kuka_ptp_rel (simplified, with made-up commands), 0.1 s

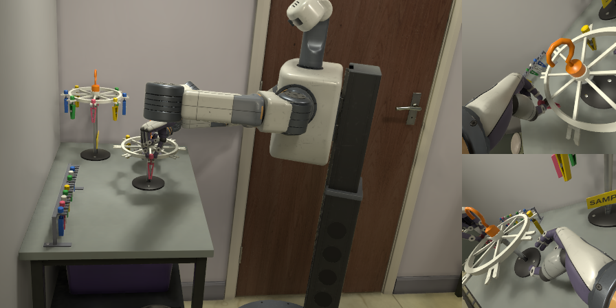R joints 42 35 -51 74 121 -52 -5, 567 -68 73, -43 80 -41, 88 47 -1, 44, tips 15 17 124, 24 76 125, 7 76 126, -10 40 66, -21 39 60. L joints 95 29 -103 119 55 -103 106, 496 124 155, -3 21 -98, -93 -36 -5, 2, tips 16 -34 124, 16 -59 125, 7 -44 67, -10 -42 59, -22 -40 54. Torso joints 683. Base. Camera -23 1523 748, 17 -92 -36, -97 -22 10

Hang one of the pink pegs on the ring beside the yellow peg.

R: PTP_REL {A1 0.07, A2 0.10, A3 -0.01, A4 0.18, A5 -0.01, A6 0.03, A7 0.18}
R: GRIP(43.3)
L: PTP_REL {A1 0.89, A2 -0.48, A3 -0.76, A4 -0.24, A5 0.71, A6 0.56, A7 0.45}
L: GRIP(0.0)
SET_torso({t1 -1.2})
